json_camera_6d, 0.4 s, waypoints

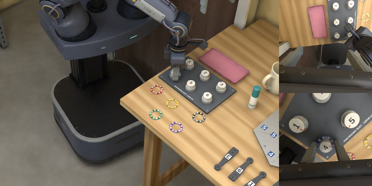R 130 -76 1694, -2 67 74, -3 74 -67, 44. L 263 -299 1558, -2 67 74, -86 37 -36, 110. Camera 1232, 2 -67 -74
{"right": {"position": [0.130, -0.076, 1.694], "rotation": [0.999, 0.038, -0.003, -0.030, 0.742, -0.670], "gripper": 0.044}, "left": {"position": [0.263, -0.299, 1.558], "rotation": [0.515, 0.644, -0.566, -0.857, 0.370, -0.360], "gripper": 0.110}}

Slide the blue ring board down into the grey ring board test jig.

{"right": {"position": [0.130, -0.076, 1.695], "rotation": [0.999, 0.037, -0.003, -0.030, 0.742, -0.669], "gripper": 0.059}, "left": {"position": [0.263, -0.299, 1.558], "rotation": [0.515, 0.643, -0.567, -0.857, 0.370, -0.359], "gripper": 0.110}}
